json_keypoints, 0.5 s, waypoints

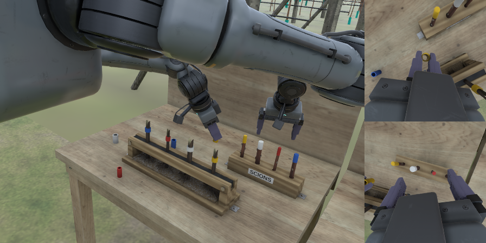R 655 -237 197, 38 18 -91, 42 -91 0, 94. L 590 -62 147, 42 -24 -87, -61 -78 -8, 17. Base. Camera -220 -513 627, 73 53 -43, 61 -79 6
{"right": {"points": [609.0, -258.8, 305.8, 630.9, -185.7, 197.0, 678.6, -289.2, 196.8]}, "left": {"points": [539.8, -32.7, 252.2, 578.9, -76.5, 145.9, 601.6, -47.6, 148.7]}, "base": [0.0, 0.0, 0.000]}

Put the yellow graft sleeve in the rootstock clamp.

{"right": {"points": [608.9, -258.6, 305.9, 630.9, -185.5, 197.2, 678.6, -289.0, 197.0]}, "left": {"points": [464.9, -92.8, 310.1, 490.9, -128.6, 197.5, 515.9, -110.9, 201.9]}, "base": [0.0, 0.1, 0.000]}
